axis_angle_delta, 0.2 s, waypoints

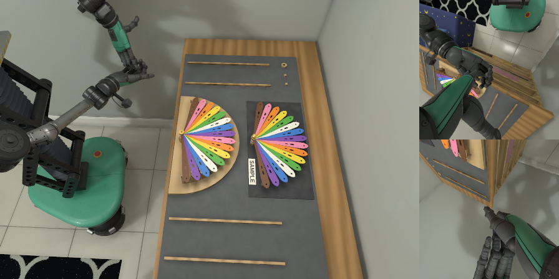R 471 77 1014, 50 72 48, 27 41 -87, 0, tips 65 96 80, 23 80 105, 4 84 111, -14 79 106, -32 69 91. L 469 128 1027, 65 45 -61, 21 67 72, 96, tips 15 36 106, 23 -129 107, 3 -130 109, -13 -131 104, -31 -125 83. Base. Camera 641 -759 1768, 5 52 -85, 99 -10 -1

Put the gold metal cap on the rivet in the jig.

right position: 0.3 0.0 -0.1; rotation: 0.13 0.96 -0.23 0.2; thumb: 0.0 0.0 0.0; index: 0.0 0.0 0.0; middle: 0.0 0.0 0.0; ring: 0.0 0.0 0.0; little: 0.0 0.0 0.0
left position: 0.3 0.0 -0.1; rotation: -0.24 0.96 -0.16 0.2; thumb: 0.0 0.0 0.0; index: -2.3 0.2 -0.3; middle: 2.2 0.4 0.0; ring: 0.1 0.0 0.0; little: 0.1 0.0 0.0
base: 1.4 0.0 -0.4
